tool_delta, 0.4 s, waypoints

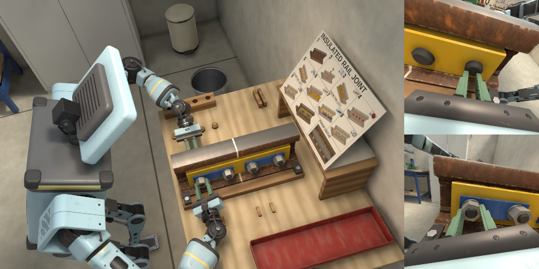R -143 1217 679, -22 0 97, 91 -36 21, 36. L -178 1219 820, 21 43 -88, -97 -1 -24, 16. Base. Camera 1316, -9 79 60, 99 12 0

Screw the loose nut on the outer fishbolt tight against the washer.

R501496501500500604492 L503502505500501500499 B500500500
